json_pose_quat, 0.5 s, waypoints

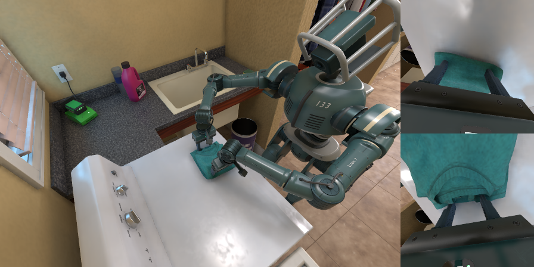R 488 -219 953, 1 -4 -100, 100 0 1, 57. L 489 -57 962, -1 -30 -95, 100 0 -1, 86. Base. Camera 761 340 1686, -29 -64 -71, -87 48 -8
{"right": {"position": [0.488, -0.219, 0.953], "rotation": [0.018, 0.708, 0.706, -0.013], "gripper": 0.057}, "left": {"position": [0.489, -0.057, 0.962], "rotation": [0.104, 0.699, 0.699, -0.109], "gripper": 0.086}, "base": [0.000, 0.000, 0.000]}

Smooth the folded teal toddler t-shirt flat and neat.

{"right": {"position": [0.488, -0.219, 0.951], "rotation": [0.017, 0.707, 0.707, -0.015]}, "left": {"position": [0.490, -0.058, 0.957]}}
